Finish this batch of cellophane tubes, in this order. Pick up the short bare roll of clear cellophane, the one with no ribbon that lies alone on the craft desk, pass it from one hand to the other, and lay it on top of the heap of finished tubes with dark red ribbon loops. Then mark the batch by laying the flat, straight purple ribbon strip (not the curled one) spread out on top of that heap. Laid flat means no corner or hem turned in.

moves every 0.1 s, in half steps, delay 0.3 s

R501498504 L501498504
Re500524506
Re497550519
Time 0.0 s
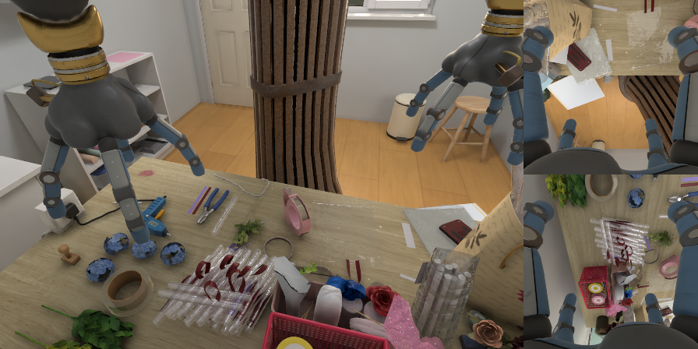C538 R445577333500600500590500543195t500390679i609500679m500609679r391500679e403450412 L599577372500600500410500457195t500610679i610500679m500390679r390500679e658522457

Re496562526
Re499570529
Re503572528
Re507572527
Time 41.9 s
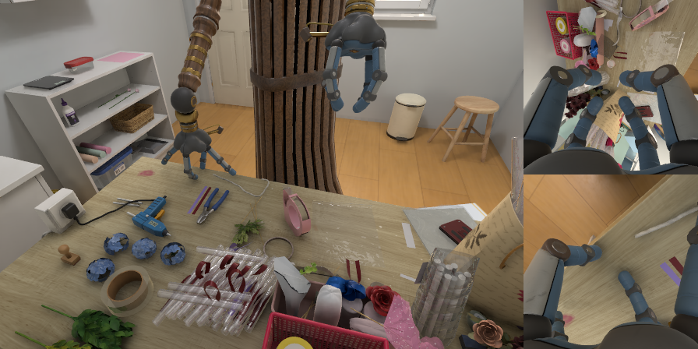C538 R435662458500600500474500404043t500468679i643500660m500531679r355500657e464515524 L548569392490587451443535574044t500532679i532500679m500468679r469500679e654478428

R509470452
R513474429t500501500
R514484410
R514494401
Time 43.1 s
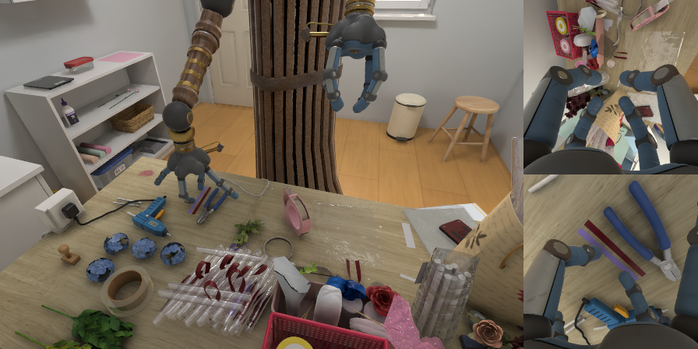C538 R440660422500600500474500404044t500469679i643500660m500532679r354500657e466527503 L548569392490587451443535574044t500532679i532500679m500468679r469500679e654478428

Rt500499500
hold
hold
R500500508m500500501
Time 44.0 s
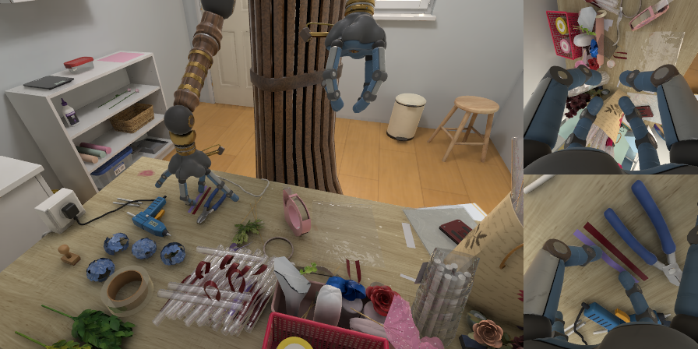C538 R440662423500600500474500403043t500469678i643500660m500532679r354500657e467527502 L548569392490587451443535574044t500532679i532500679m500468679r469500679e654478428

R492502558
R491502556
R493502555m499501500
R494502557
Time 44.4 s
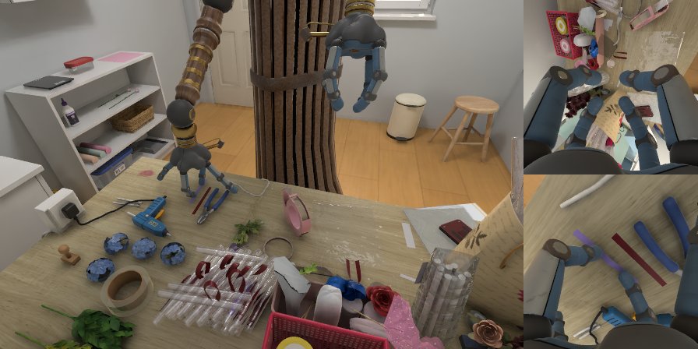C538 R439662434499600500474499404043t500469678i643500660m500531679r354500657e466524510 L548569392490587451443535574044t500532679i532500679m500468679r469500679e654478428

R492502558t500497501
R492502560
R495502553
R495502547t500497502
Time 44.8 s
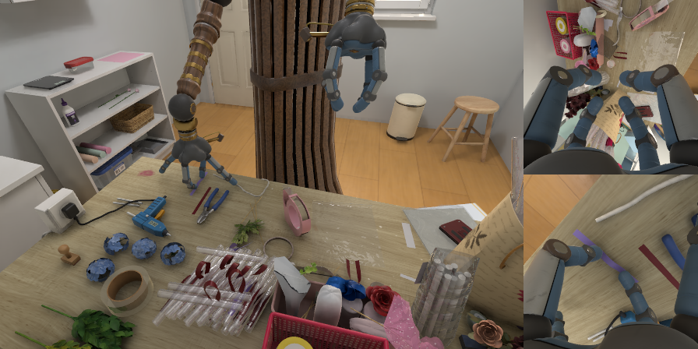C538 R437662445499600500474499403043t500469678i643500660m500532679r354500657e466520517 L548569392490587451443535574044t500532679i532500679m500468679r469500679e654478428

R496502532
R499502519
R500502508
Rt500496502m500500501
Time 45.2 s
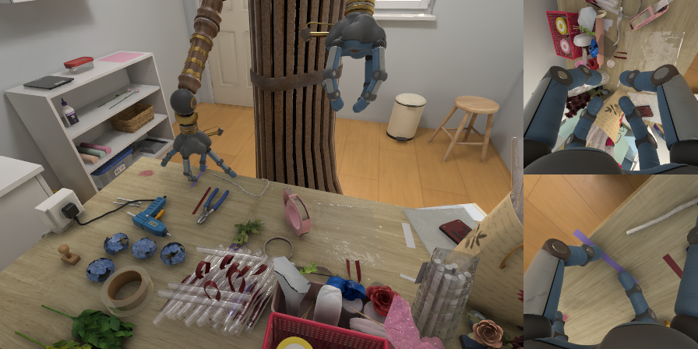C538 R436662456500600500474500404044t500469678i643500660m500532679r354500657e465517523 L548569392490587451443535574044t500532679i532500679m500468679r469500679e654478428

Rt500495502
R501494504
R501478506
R502466508494500501500t500499500
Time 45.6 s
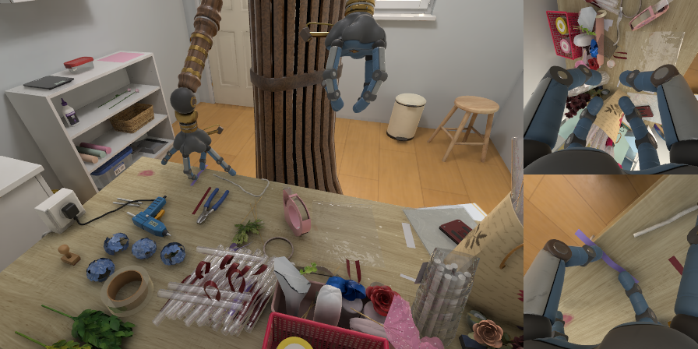C538 R435662457500600500474500404043t500469679i643500660m500532679r354500657e465516523 L548569392490587451443535574044t500532679i532500679m500468679r469500679e654478428

R504466517484500504500t500503499
R507476529475500506500m500500499
R511488534467500508500
R511496536463500509500t500501499
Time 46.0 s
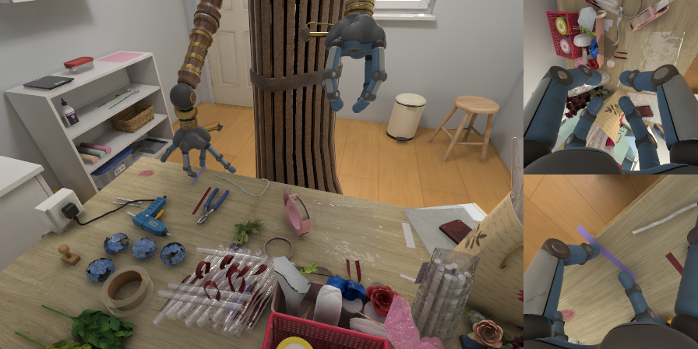C538 R435658458499600498474498404047t500465680i643500660m500532680r354500657e466514527 L548569392490587451443535574044t500532679i532500679m500468679r469500679e654478428

R511500536463500507500
R511502536463500507500
R509502535463500509500
R507502537466500511500
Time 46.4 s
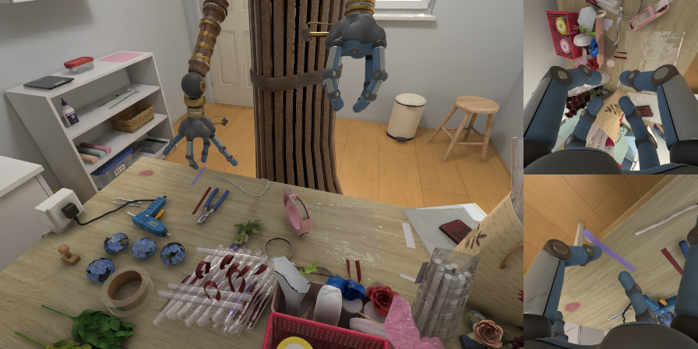C538 R437655463493597477475476406044t500468679i643500660m500532679r355500657e472506539 L548569392490587451443535574044t500532679i532500679m500468679r469500679e655478428

R507500537465500509500
R507502537465500509500
R506504533467500508500
R505512521473500507500
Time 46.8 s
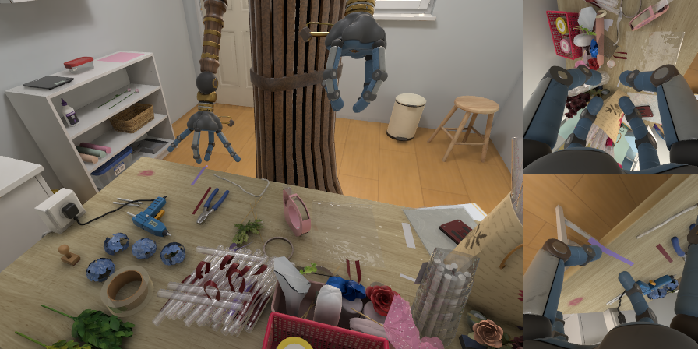C538 R439655469486587453477451416044t500468679i643500660m500532679r354500657e466499544 L548569392490587451443535574044t500532679i532500679m500468679r469500679e654478428

R503528503483498504500
R499538490
R498534486
R498524492
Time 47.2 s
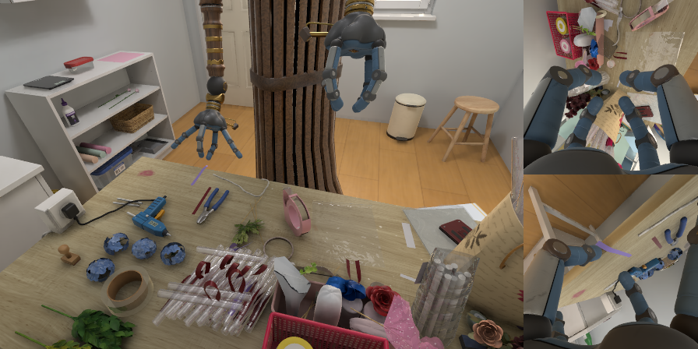C538 R440656475482573434480431430044t500468679i643500660m500532679r354500657e460502538 L548569392490587451443535574044t500532679i532500679m500468679r469500679e654478428

hold
R500502502
hold
hold
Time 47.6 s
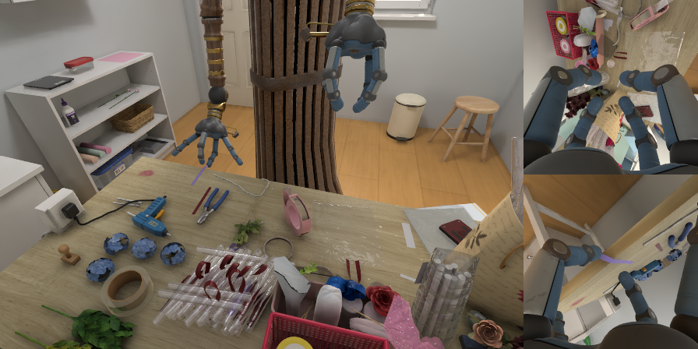C538 R440663473482571431482429432044t500468679i643500660m500532679r354500657e460510529 L548569392490587451443535574044t500532679i532500679m500468679r469500679e654478428

R498500500t500505500i503500497m500495500
R498502499
Rt500505500
Rt500505500m500495500
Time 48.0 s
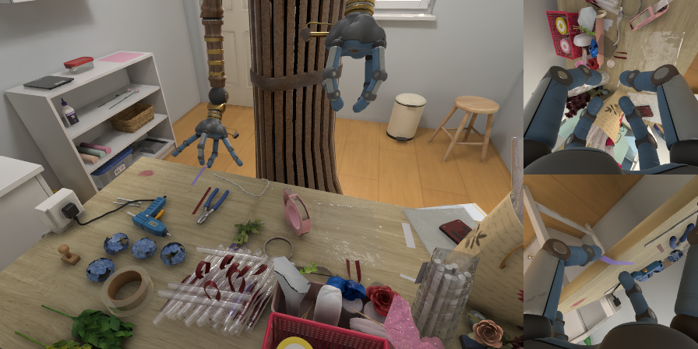C538 R440663473481571432481429432044t500468679i643500660m500532679r354500657e461510529 L548569392490587451443535574044t500532679i532500679m500468679r469500679e654478428

Rt500505500m500495500
Rt500505500m500495500
Rt500505500m500495500
Rt500505500m500495500
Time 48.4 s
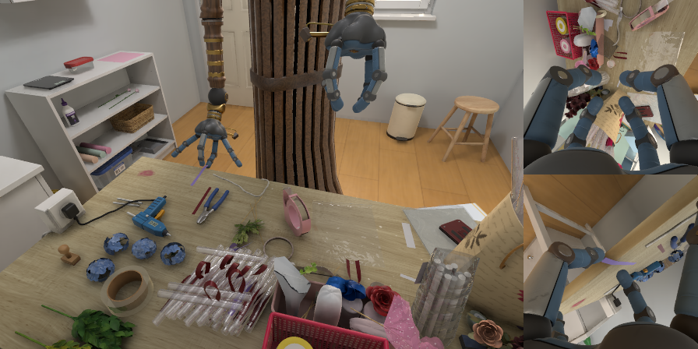C538 R440664472482571432481429432033t500474679i642500661m500527679r354500657e461510528 L548569392490587451443535574044t500532679i532500679m500468679r469500679e654478428

Rt500505500m500495500
Rt500505500m500494500
Rt500505500m500494500
Rt500505500m500494500
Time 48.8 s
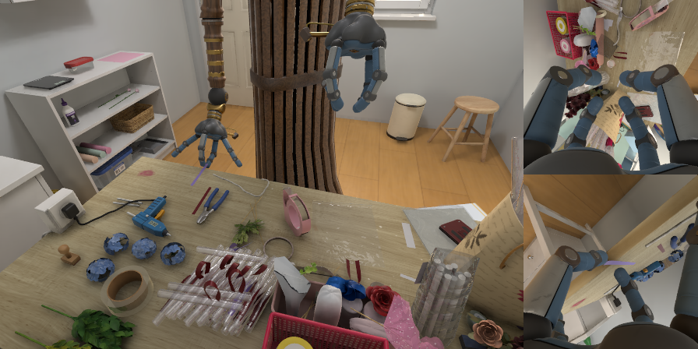C538 R440664473481571432481429432021t500481679i642500661m500521679r354500657e461510529 L548569392490587451443535574044t500532679i532500679m500468679r469500679e654478428

Rt500505500m500494500
Rt500505500m500494499
Rt500505500m500493499
Rt500502499m500496498
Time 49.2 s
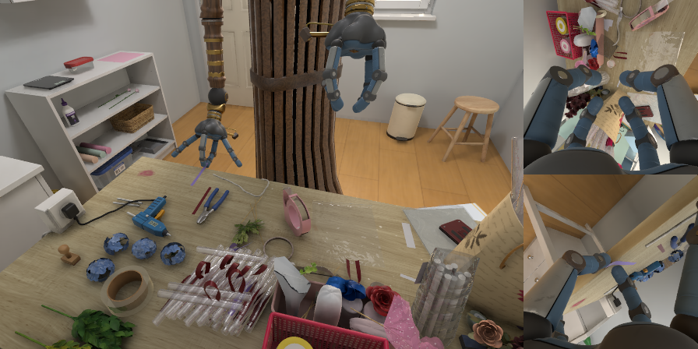C538 R440664473481571432481429432008t500487679i642500661m500515679r354500657e461510529 L548569392490587451443535574044t500532679i532500679m500468679r469500679e654478428

Rt500505497i501500499m500492496r502500503
Rt500506497i498500502m500491496r505500504
Ri496500503r508500506
Ri496500503r508500506
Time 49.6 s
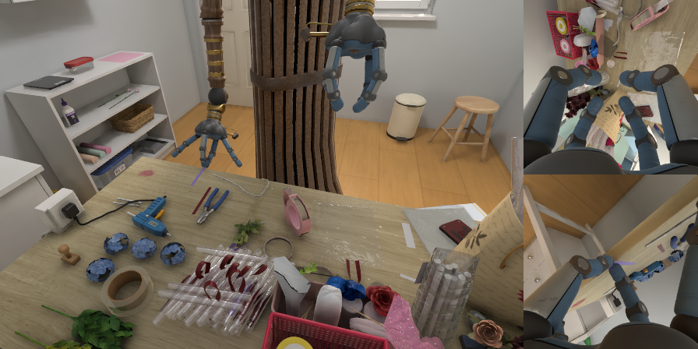C538 R440664473481571432481429432000t500491680i642500661m500510680r354500657e461510529 L548569392490587451443535574044t500532679i532500679m500468679r469500679e654478428

R500496502r507500505
R500480498499496502500i495500503r505500504
R498460492499490504500i495500503r506500504
R495436487500482506500i495500503r505500504
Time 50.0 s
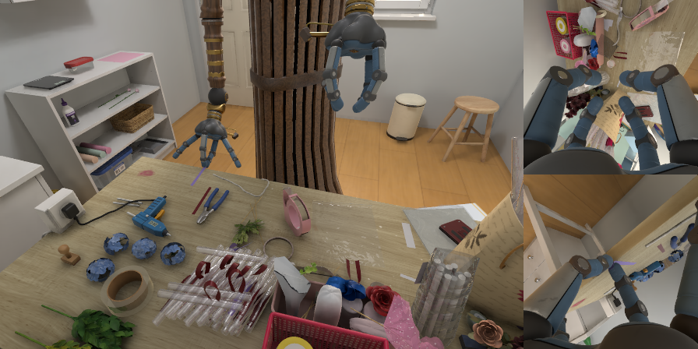C538 R440664473481571432481429432000t500491680i637500665m500509680r362500663e461510529 L548569392490587451443535574044t500532679i532500679m500468679r469500679e654478428

R492416484498474509500i494500504r506500504
R492404477499470511500r505500504
R496400470499468511500e443416535
R506404457499466511500i498500501e442424523
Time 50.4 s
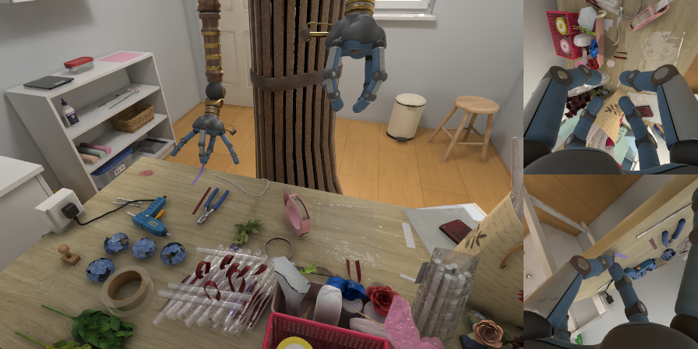C538 R439656470484570431489429431000t500491680i632500668m500509680r368500668e457503535 L548569392490587451443535574044t500532679i532500679m500468679r469500679e654478428

R513412447497466511500r501500500
R523432443497468511500e478462512
R527452446498474509500e508486515
R531464445498476507500e518500512
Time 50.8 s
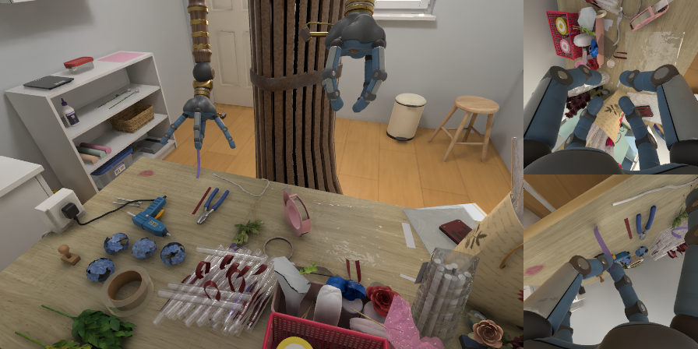C538 R439635464495570429511429430000t500491680i627500672m500509680r373500672e447486544 L548569392490587451443535574044t500532679i532500679m500468679r469500679e654478428

R537468433498474509500e499504496
R545470418499472511500e474506478
R550470411499470511500
R552472412499470511500
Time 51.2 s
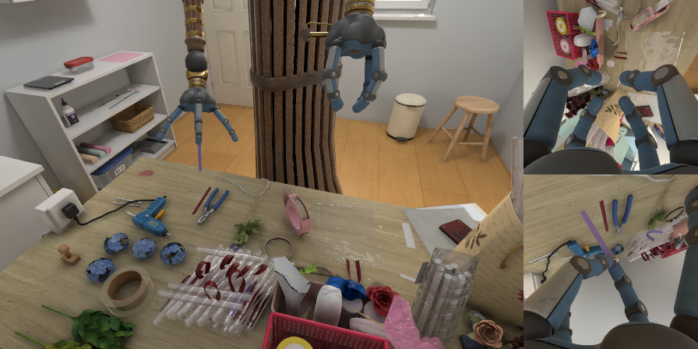C538 R444623451505569428530430435000t500491680i626500672m500509680r373500671e446480547 L548569392490587451443535574044t500532679i532500679m500468679r469500679e655478428

R554472412499472511500
R556472412498472509500
R554470412501470510500
R552470412501470510500
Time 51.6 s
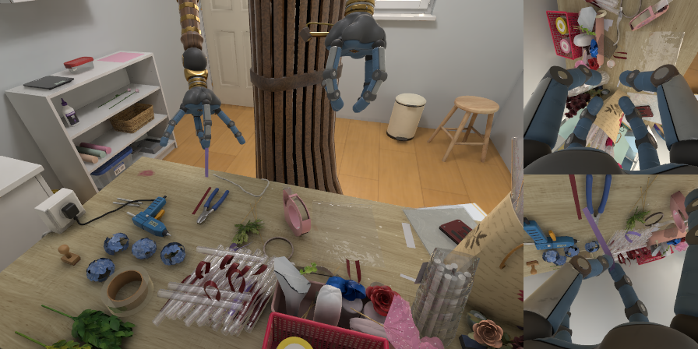C538 R455617432515570430550434444000t500491680i626500672m500509680r373500671e439482541 L548569392490587451443535574044t500532679i532500679m500468679r469500679e654478428

R552472412499472511500
R552472412499472511500
R551476415501472510500
R547482418500474508500
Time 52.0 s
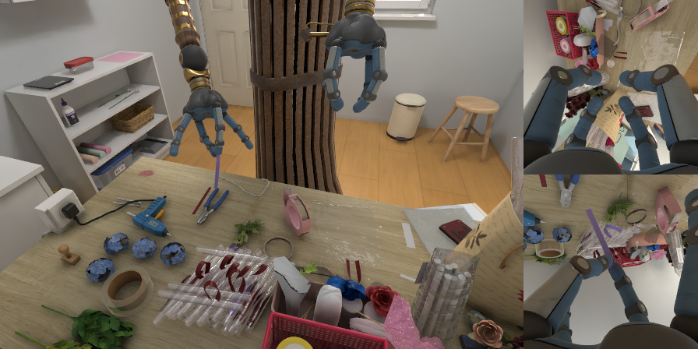C538 R466611412524572435566438457000t500491680i626500672m500509680r373500671e427484526 L548569392490587451443535574044t500532679i532500679m500468679r469500679e655478428

R544488421498476509500
R543492425498478509500
R540496430500482506500
R537500433500482506500
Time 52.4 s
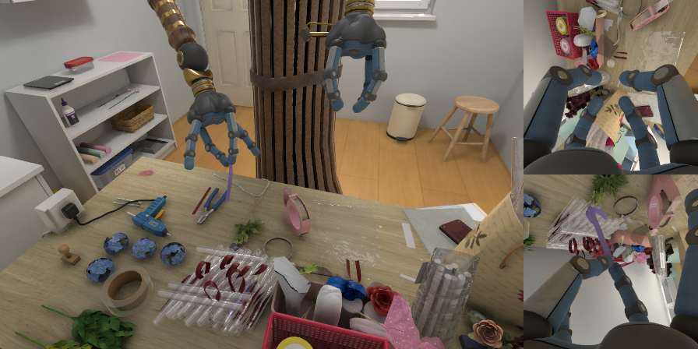C538 R477606393532574441578444472000t500491680i626500672m500509680r373500671e414487504 L548569392490587451443535574044t500532679i532500679m500468679r469500679e655478428

R533502436500484506500
R530504441500484506500
R529506443500486506500
R528506441500486506500
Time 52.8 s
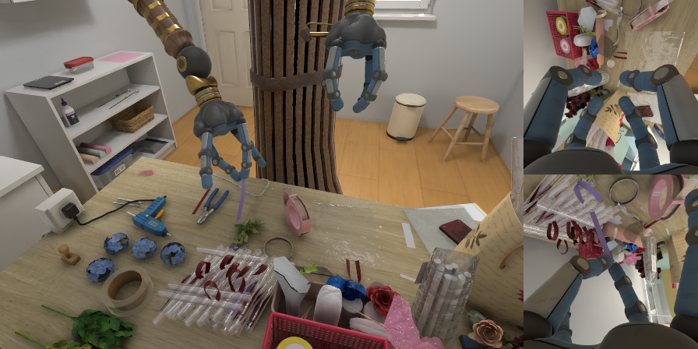C538 R486606377537575446584448484000t500491680i626500672m500509680r373500671e409489479 L548569392490587451443535574044t500532679i532500679m500468679r469500679e655478428

R529508443499486504500
R529506445499486504500
R524504455499488504500
R516502467499492504500
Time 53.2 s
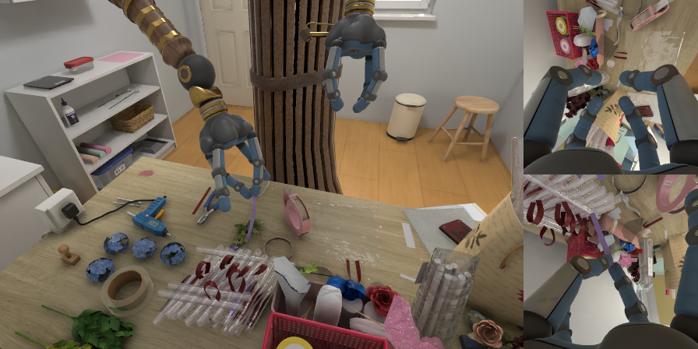C538 R492608363539577450587452494000t500491680i626500672m499509680r373500671e408489457 L548569392490587451443535574044t500532679i532500679m500468679r469500679e655478428

R509500485
hold
hold
hold
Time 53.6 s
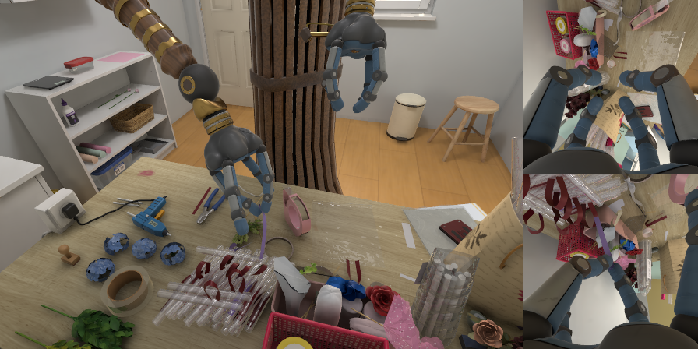C538 R497610353541578454589454502000t500491680i626500672m499509680r373500671e410487440 L548569392490587451443535574044t500532679i532500679m500468679r469500679e655478428

hold
hold
hold
hold
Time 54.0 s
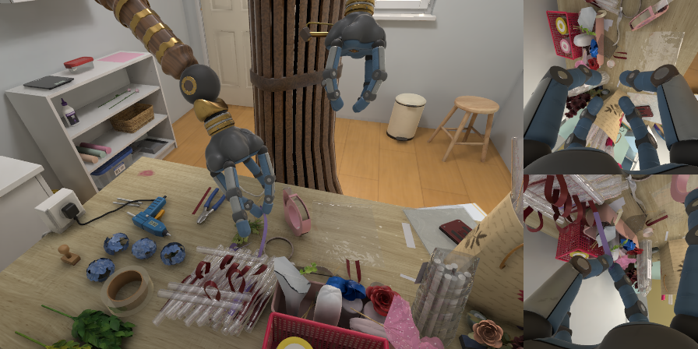C538 R498610352541578454589455502000t500491680i626500672m499509680r373500671e410487440 L548569392490587451443535574044t500532679i532500679m500468679r469500679e655478428

hold
hold
hold
hold
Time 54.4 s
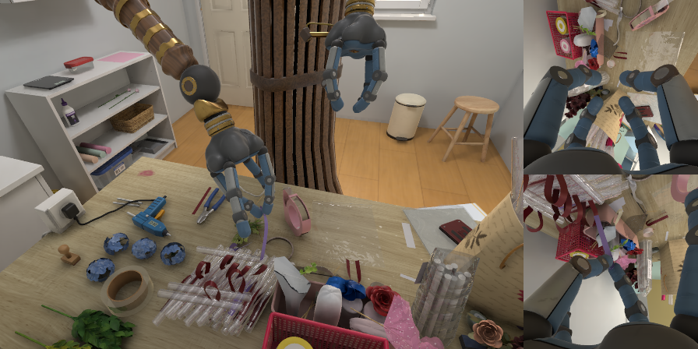C538 R498610352541578454589455502000t500491680i626500672m499509680r373500671e410487440 L548569392490587451443535574044t500532679i532500679m500468679r469500679e655478428

hold
hold
hold
hold
